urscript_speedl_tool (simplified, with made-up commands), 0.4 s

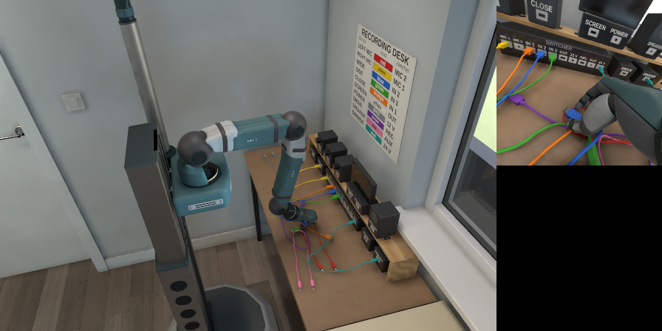R 153 1202 1153, 6 91 41, 99 0 -14, 14, tips 16 27 124, 15 68 126, 6 43 75. Base. Camera 1219, -5 60 80, 100 9 0

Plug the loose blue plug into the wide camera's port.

speedl(in_tool([0.000, 0.001, 0.001, 0.00, 0.00, 0.00]), a=5)
rq_move(237)
set_thumb([0.000, 0.013, -0.001])
set_index([0.000, -0.016, 0.000])
set_middle([0.000, 0.000, 0.000])
set_base([0.000, 0.000, 0.000])
